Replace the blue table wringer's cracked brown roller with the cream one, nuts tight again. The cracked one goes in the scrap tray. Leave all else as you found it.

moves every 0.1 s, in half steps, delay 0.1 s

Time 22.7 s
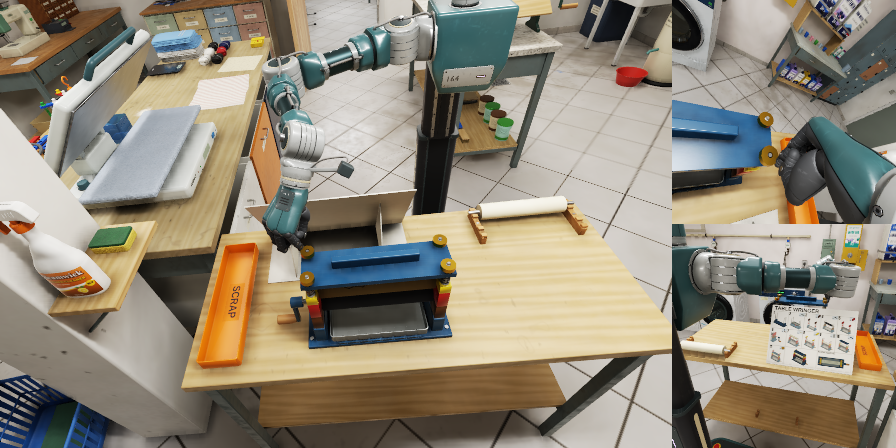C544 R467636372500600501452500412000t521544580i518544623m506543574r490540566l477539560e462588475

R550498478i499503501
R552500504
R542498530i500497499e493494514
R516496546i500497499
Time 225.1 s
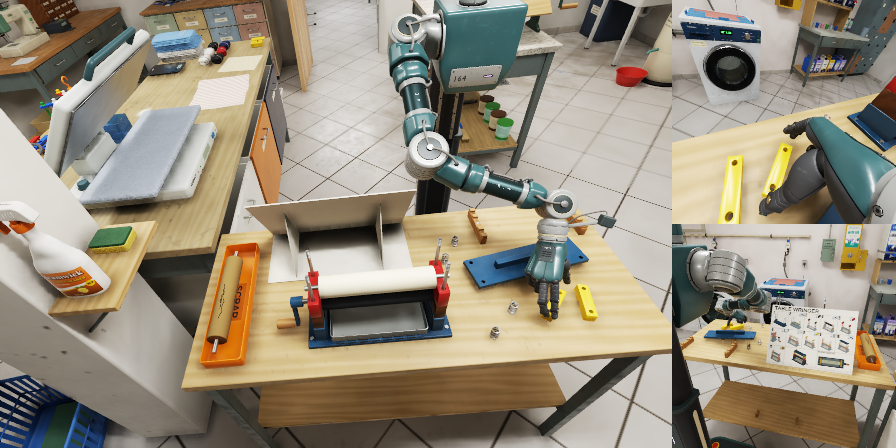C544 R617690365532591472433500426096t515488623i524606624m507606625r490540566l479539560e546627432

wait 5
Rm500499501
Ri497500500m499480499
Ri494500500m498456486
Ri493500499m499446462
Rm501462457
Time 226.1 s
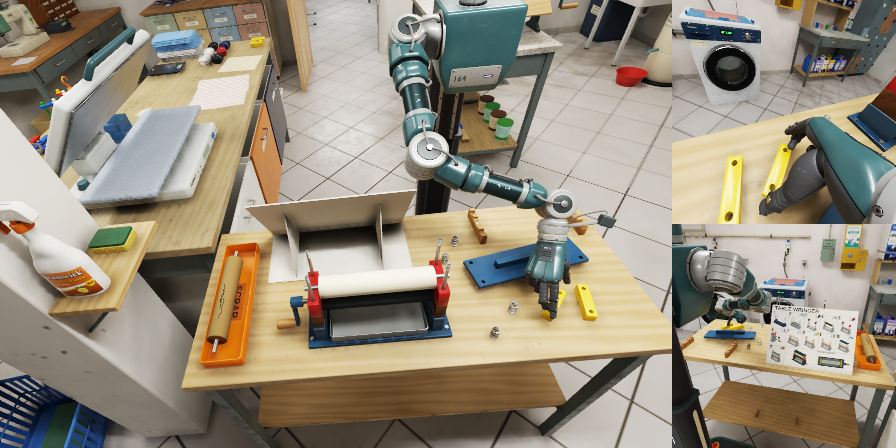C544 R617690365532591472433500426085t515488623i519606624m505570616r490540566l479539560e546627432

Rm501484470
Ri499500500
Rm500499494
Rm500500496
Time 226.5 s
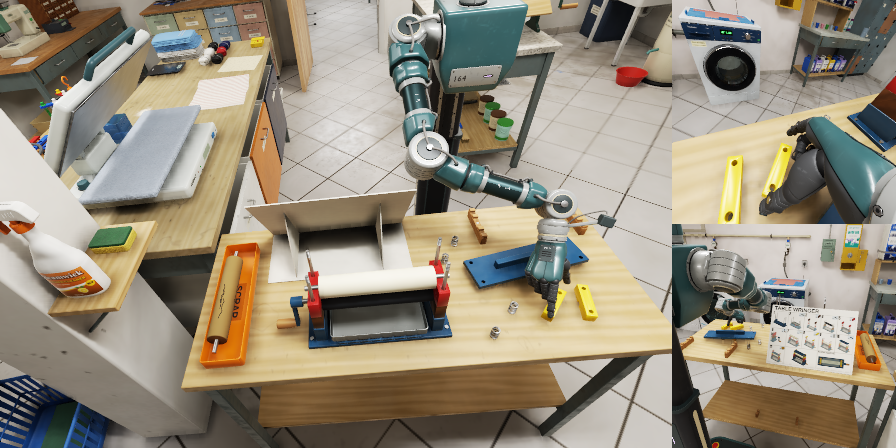C544 R617690365532591472433500426072t515488623i516606623m506543578r490540566l479539560e546627432

hold
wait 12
R500502502
R501520504
R499538506
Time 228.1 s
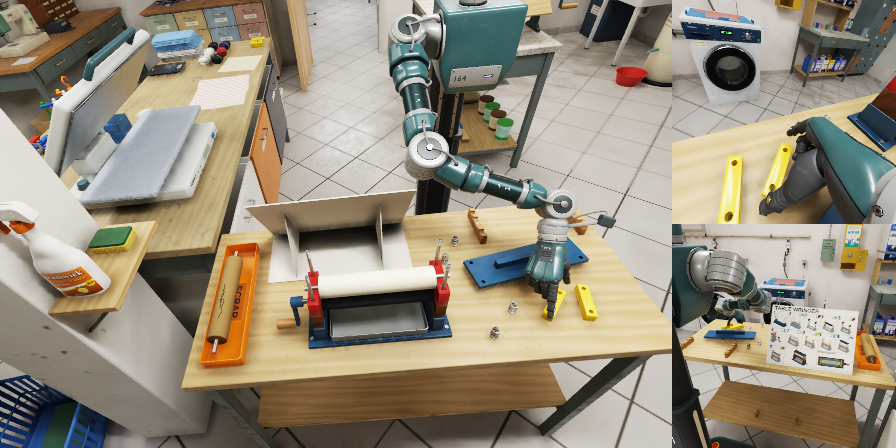C544 R617690365532591472433500426072t515488623i515606624m506543575r490540566l479539560e546627432

R499542506
R501532504t500508502i500491502
R500516502t500510502i500489502
R500506502i500491501
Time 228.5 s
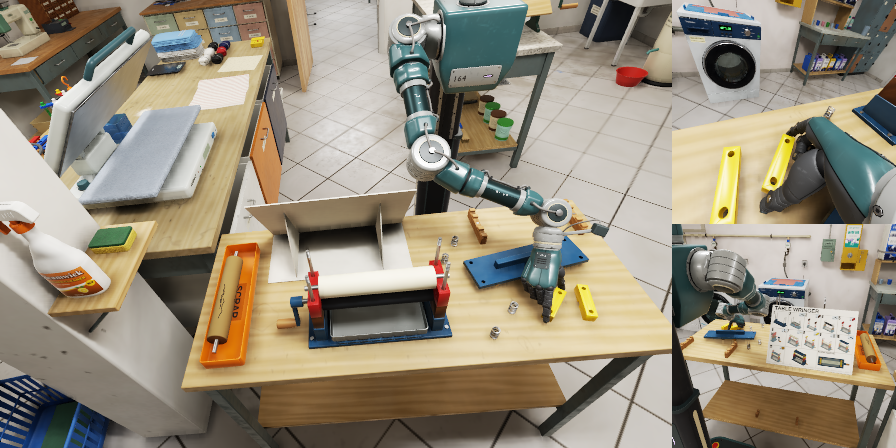C544 R617698366532591472433500426065t515492624i515600625m506543575r490540566l479539560e548630434

Ri500495501
Rt500516502i500484502m500500497r500500498l500500498
Rt501527502i501472502r500500497
Rt501531502i501468501m500500497r500500497l501500497
Rt501531501m501500497r500500497
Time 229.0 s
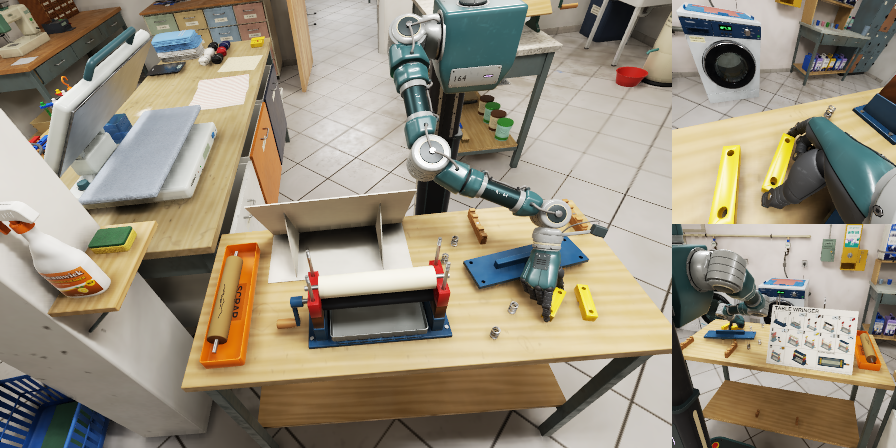C544 R617698366532591471433500426059t515496625i516596625m506543572r490540564l479539558e548630435

R500496502m501500497r500500497l501501498
R500484502m500500497r500500497l500500498
R500468500t501530501m500500497r500500497l500500498
R498446500e484476483
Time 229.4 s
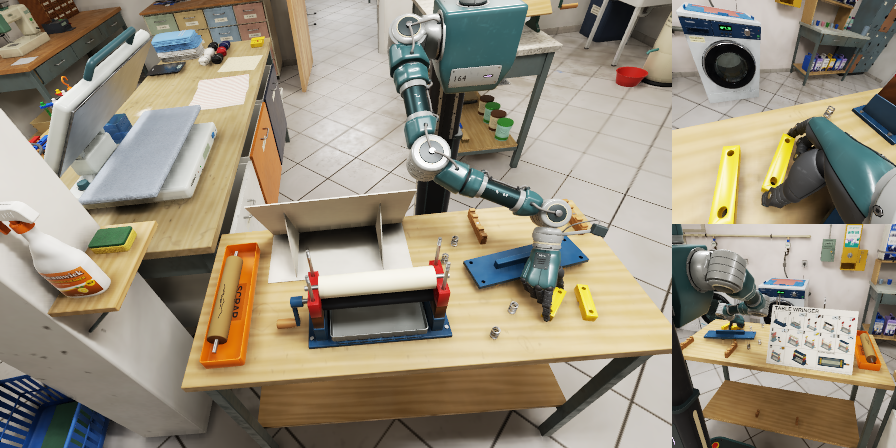C544 R617697366531591472433500426059t515496625i515596626m507543569r490540561l479540555e548630434

R494430501m500500497r500501497l500501498e475468479
R480408502500496500500e454460475
R464394501500492502500e436454476
R445386499500486500500m500501498r500501499l500501498e414448481
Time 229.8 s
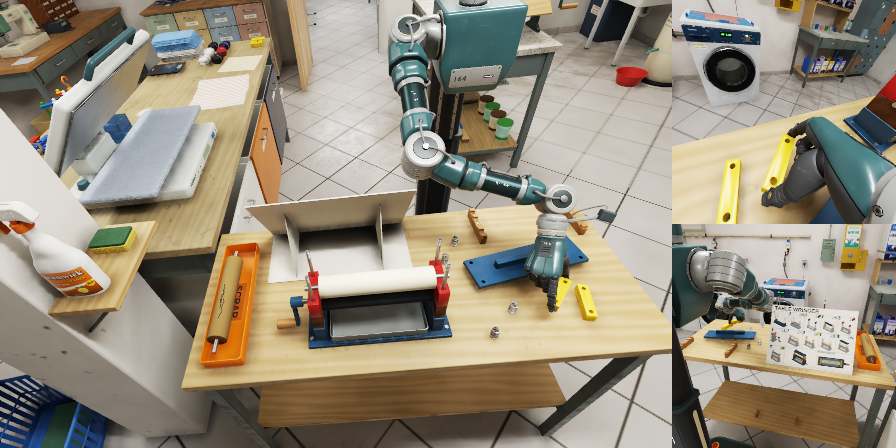C544 R616686366532590472433500426059t515496625i515596626m506544565r490541558l479540553e542624431

R434386499500484500500e406446489
R428386498500484500500e405442495
R428386498500484500500m500501499r499501499e410440500
R428388499500484500500e412442508
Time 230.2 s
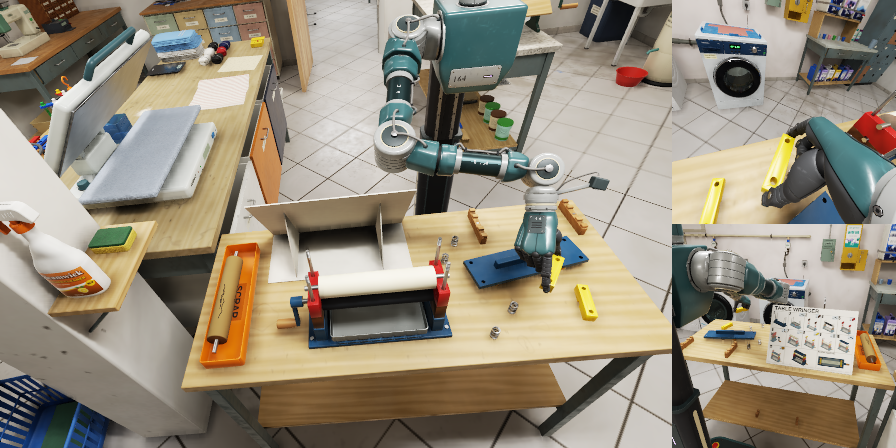C544 R603661365534590475441500419059t515496625i515596626m506545563r490542556l478541551e524613428

R428392499502484502500e417442513
R424402499502484502500e417444521
R418412499500484500500e415452532
R408426499500484500500e413458543
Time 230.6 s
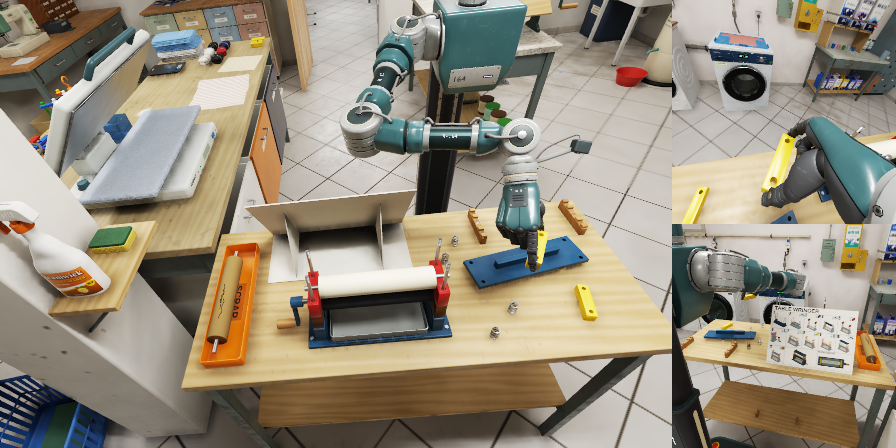C544 R588639365537591479451500413059t515496625i515596626m506545563r490542556l478541551e506602430

R402438498500484500500e414464550
R393456498500482500500e414472561
R387468499500482500500e418480568
R379480498500484500500e423482573
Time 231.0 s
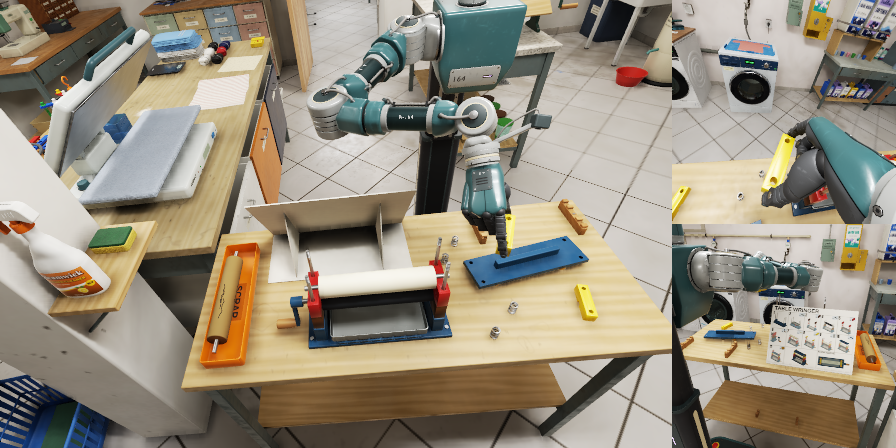C544 R570627364539591483460500408059t515496625i515596626m506545562r490542556l478541551e489594440

R375490497500484500500
R371498496500484500500
R369500497500484500500
R369500498500484502500
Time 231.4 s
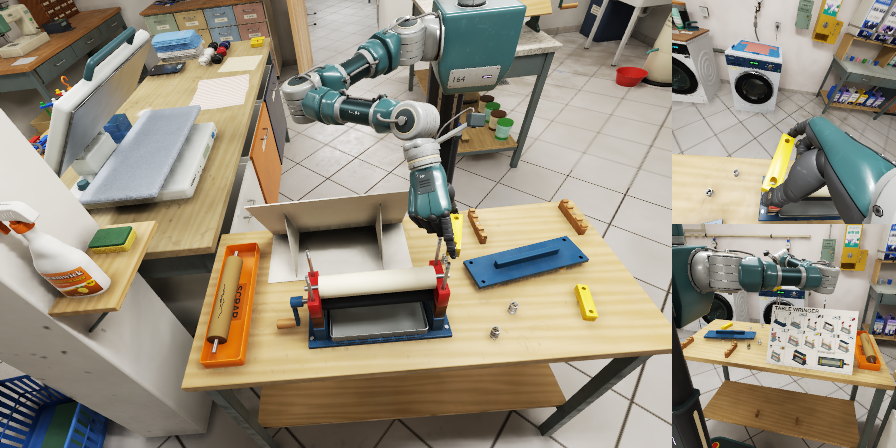C544 R546624364541590488471500404059t515496625i515596626m506545562r490542556l478541551e475591456

R371500498500484502500
R371498498500484500500
R369498497500484500500e483494534
R369498497500484502500e489492525
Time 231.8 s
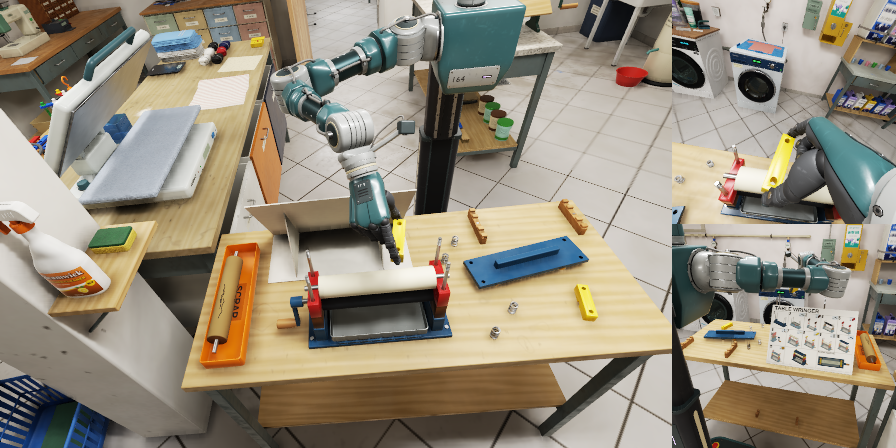C544 R515624363542590493483500401059t515496625i515596626m506545562r490542556l478541551e468591467

R369500498500484502500
R371500498500484502500
R373500498498484500500
R387504499498484500500
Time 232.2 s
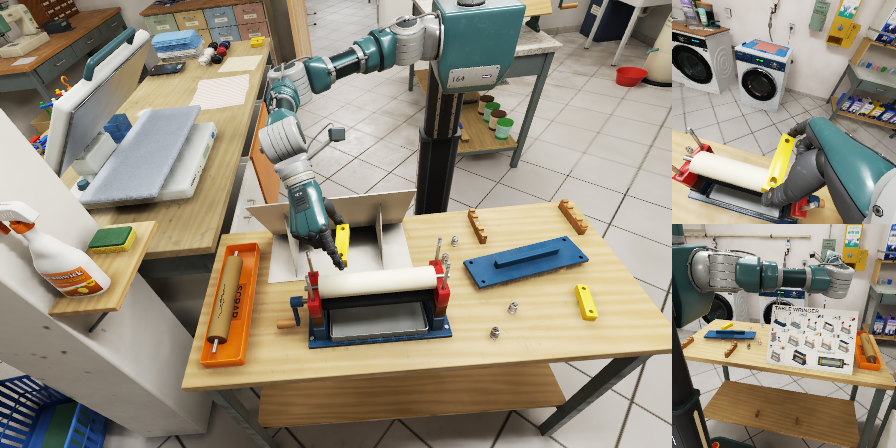C544 R491624362543590497493500400059t515496625i515596626m506545562r490542556l478541551e466590470

R406512501500486502500
R441522502
R474528503
R495522503
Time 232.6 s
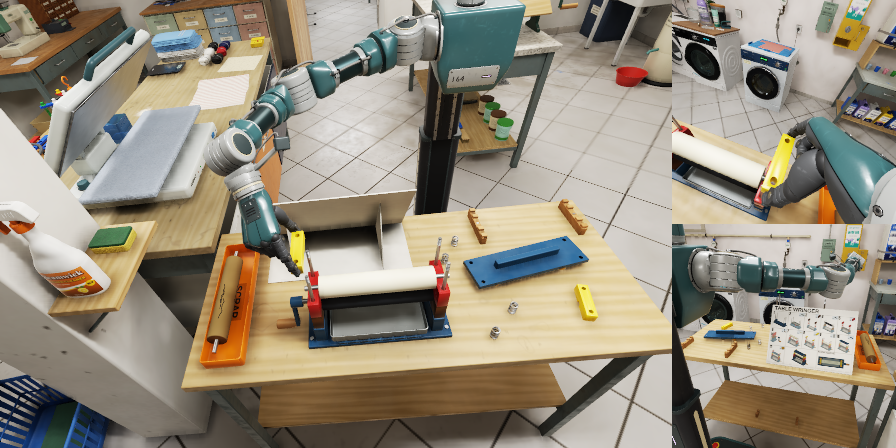C544 R469626362543590501503500400059t515496625i515596626m506545562r490542556l478541551e469591464

hold
hold
R505498503
hold
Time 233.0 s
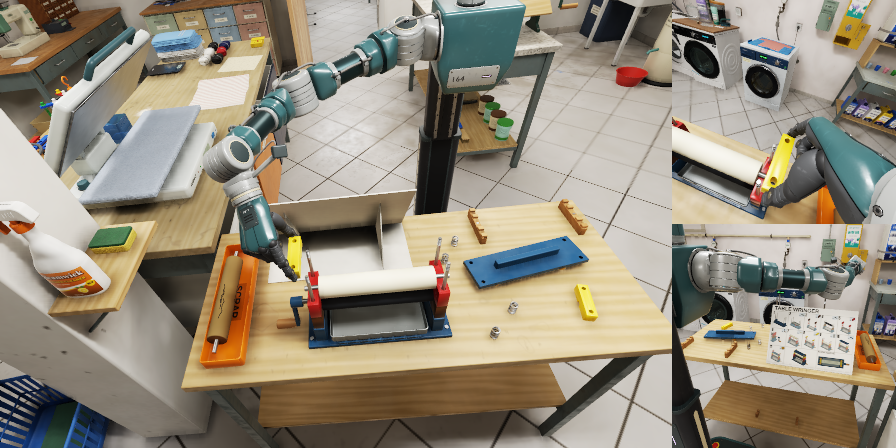C544 R467630362542591501503500400059t515496625i515596626m506545562r490542556l478541551e470592463

R509498504500498500500
R519500504
R529504502
R529506502
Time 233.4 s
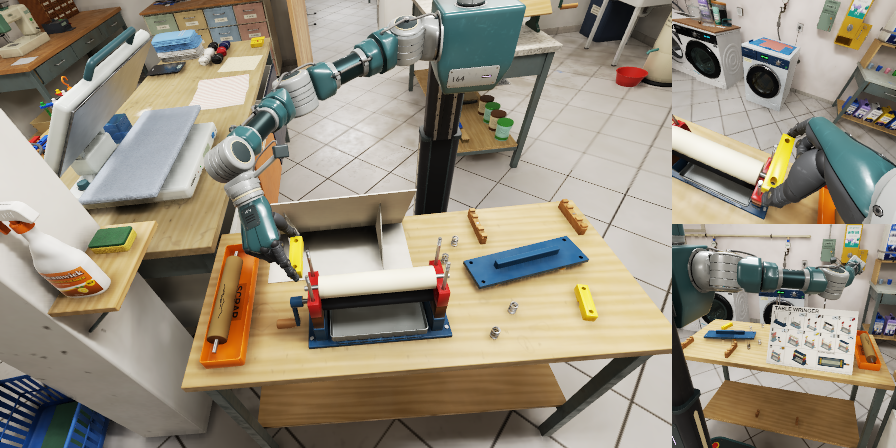C544 R468630362542591502504500400059t515496625i515596626m506545562r490542556l478541551e470592464

R521506502
R511508504
R505512503
R503514504t500530501r500501500
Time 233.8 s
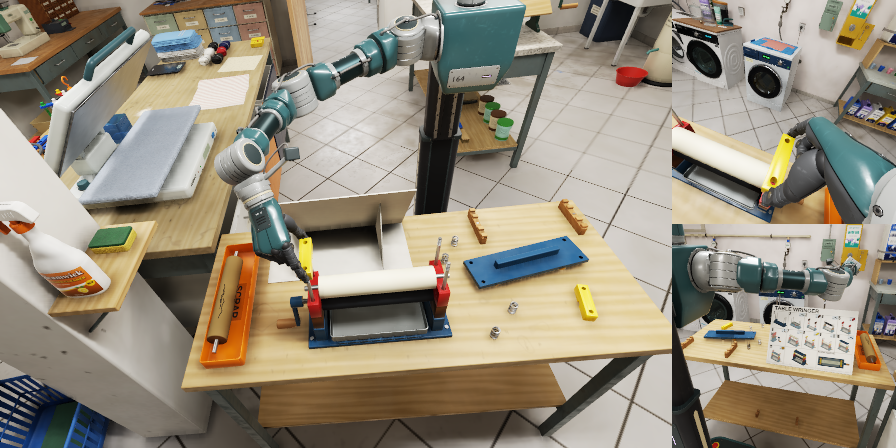C544 R472632362542591502504500400059t515496625i515596626m506545562r490542556l478541551e469593465

R502510502
hold
hold
hold
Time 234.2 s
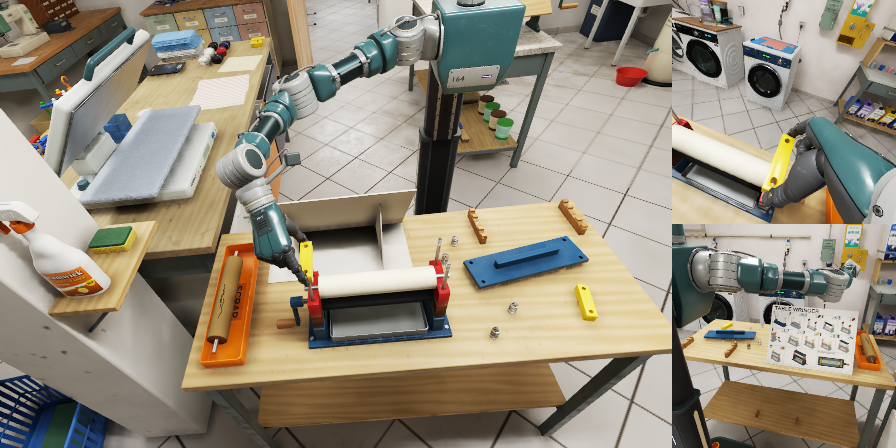C544 R472634362542591502504500400059t515496625i515596626m506545562r490543556l478541551e469594465

R505518503
R505542503e505514495
R503558504e507518494
R503560504e508522490
R505560503e510526490
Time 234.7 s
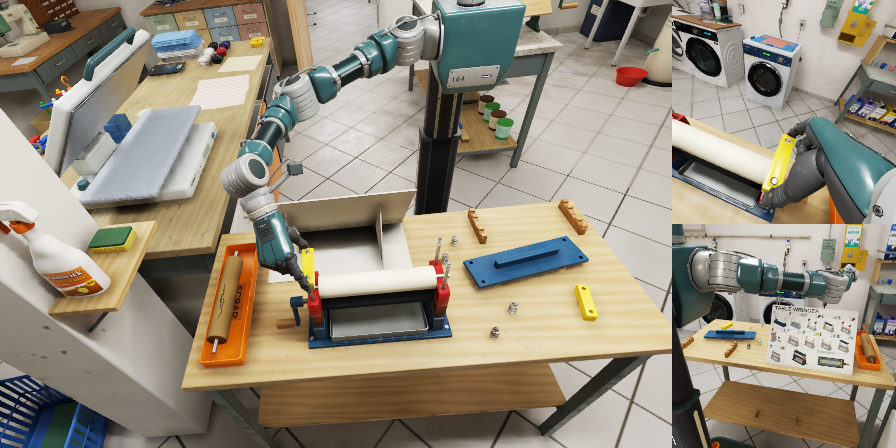C544 R472641362542591502504500400060t515496625i515596626m506545562r490543556l478541551e470596465

R505558503e510524490
R503544504
R503530504
R503514504
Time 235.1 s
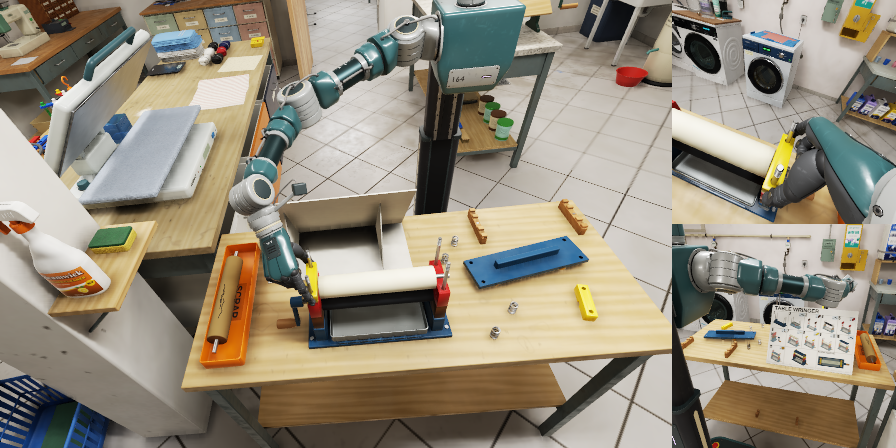C544 R472652362542591502504500400059t515496625i515596626m506545562r490543556l478541551e471601464

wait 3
Rt500515502i500484502
Rt500501500i499500500
Rt500499500i500501500
Rt500499500i500501500
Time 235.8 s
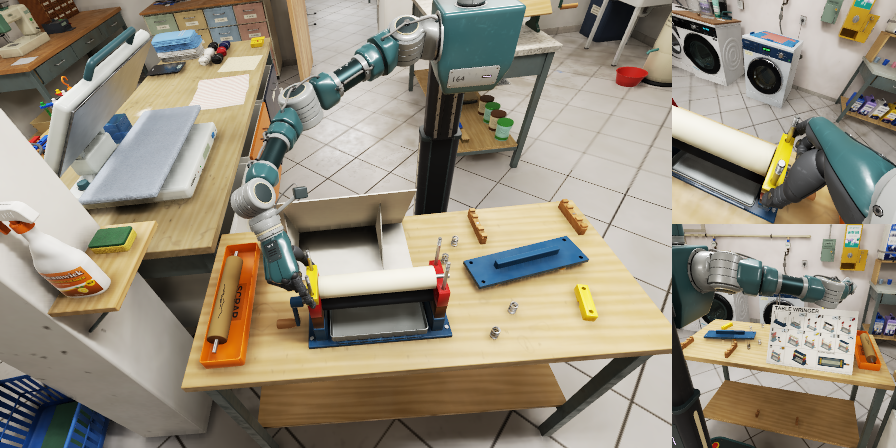C544 R472654362542591501503499400061t515495624i515597625m506545562r490543556l478541551e471601464

Rt500499500i500501500
R505500503t500499500i500501500
Rt500496499i500506499m500499504r500498503l500499503
Rt500495499i500506498m500498507r500497504
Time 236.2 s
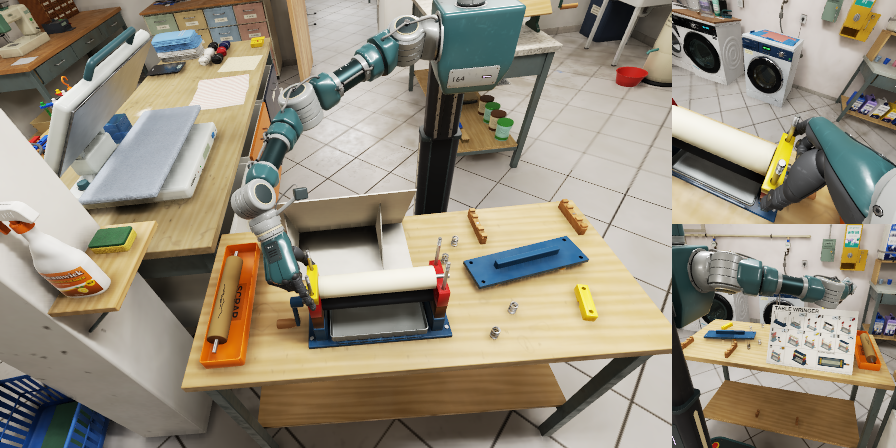C544 R472655362542591502504500400067t515491624i515601625m506545563r490543556l478541551e471602464

Rt500495499m500498507r500498507l501498506
Rt500499500i500501500m500500506l501499504
Rm500500505r500500504l500500503
Rl500500502
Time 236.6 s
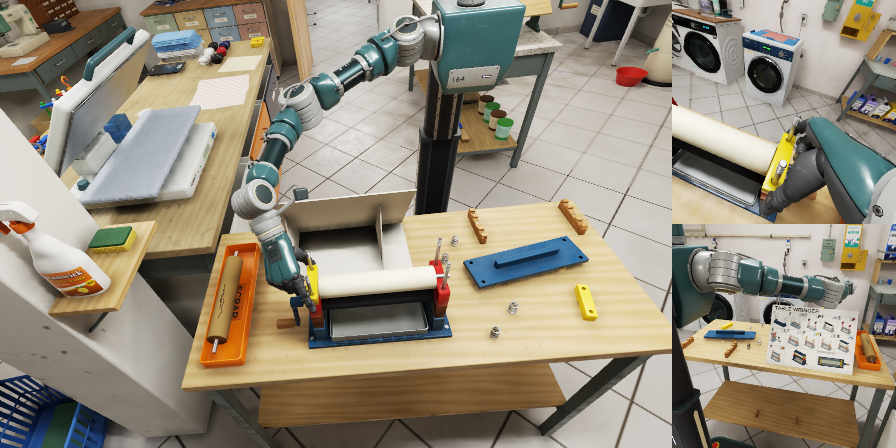C544 R473655362542591502504500400073t515487623i515607623m506543572r490540563l478539557e471602464

Rr500500502
Rl501500501
R502490502l501500501
R502476502r500500501
R503460504
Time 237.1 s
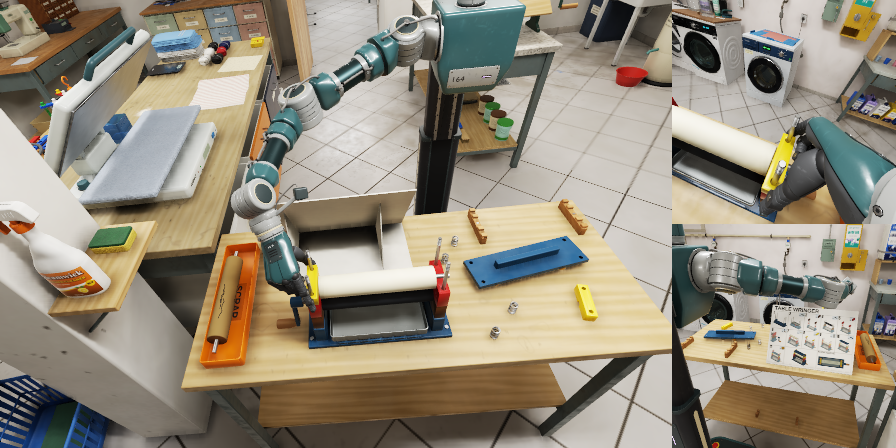C544 R473654362542591502504500400072t515488623i515606624m506543574r490540566l479539559e471601464

R503450504
R501448504
R502448502
R502448502
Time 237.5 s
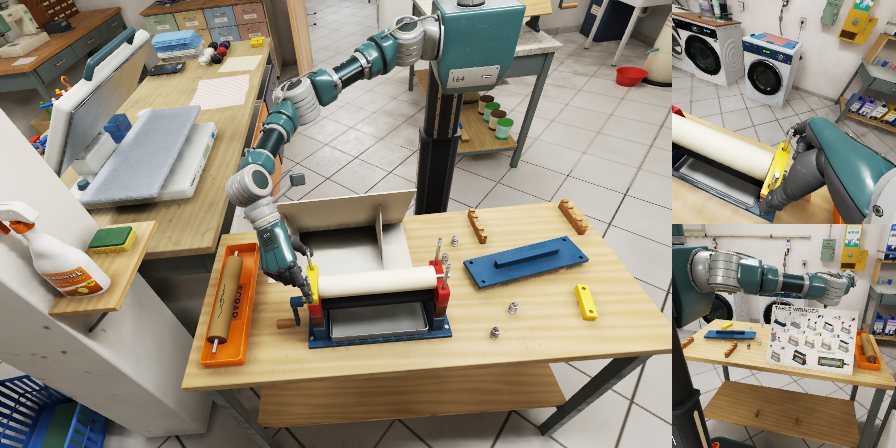C544 R472645362542591502504500400072t515488623i515606624m506543574r490540566l479539559e470598465

R505450503
R505444503
R507434503
R518424500e499470496
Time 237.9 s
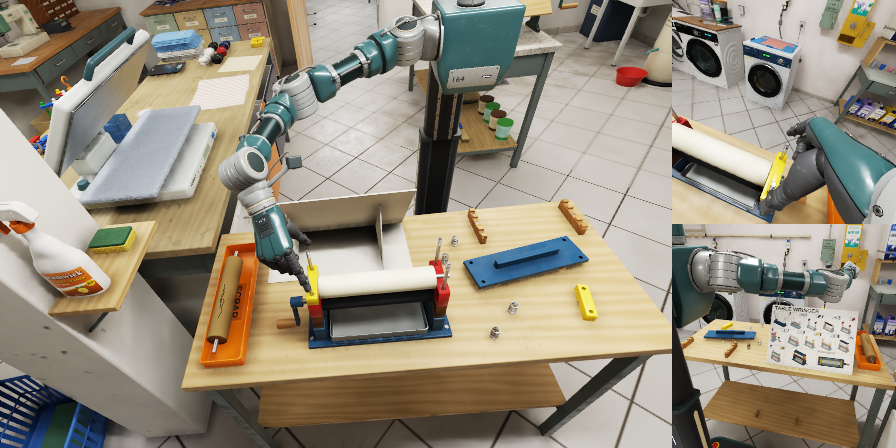C544 R473634362542591502504500400072t515488623i515606624m506543574r490540566l479539559e469595465

R538422498
R564432495500502500500
R591456494500504500500
R613476491500506500500
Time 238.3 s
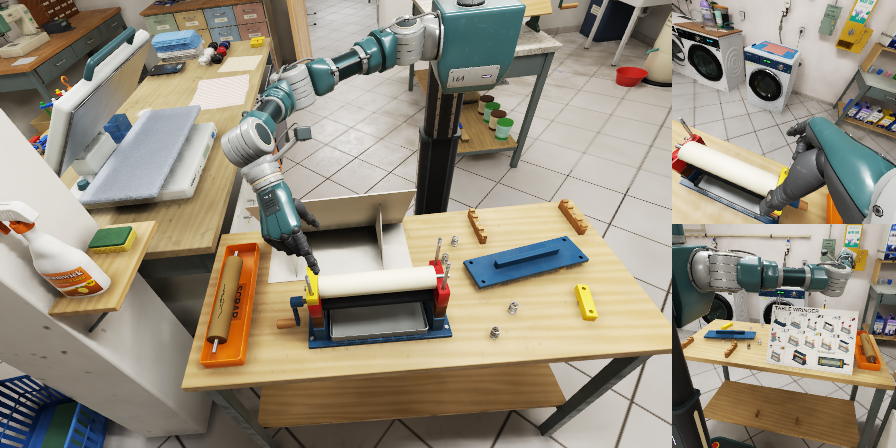C544 R481620361542591501503500400072t515488623i515606624m506543574r490540566l479539559e469589465

R626490488498506500500
R634496487e512500479
R636500488500504500500e518496468
R636498488500506498500e523494461
